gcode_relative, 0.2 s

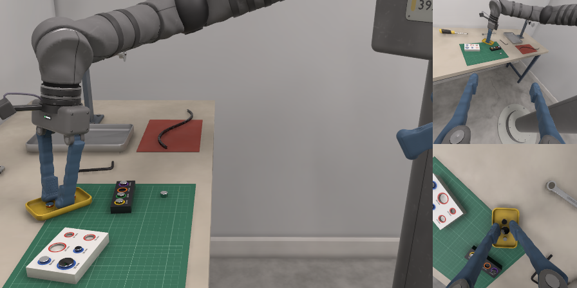R 661 -383 23, 17 3 -98, 19 -98 0, 23. L 397 109 223, 14 -85 -51, -97 -21 9, 124. Camera 947 347 409, -62 -69 -37, -75 67 0

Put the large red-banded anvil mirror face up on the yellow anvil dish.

T1 G91 G1 X-1.2 Y0.4 Z15.0 A0.2 B-0.5 C-0.7 S38.9
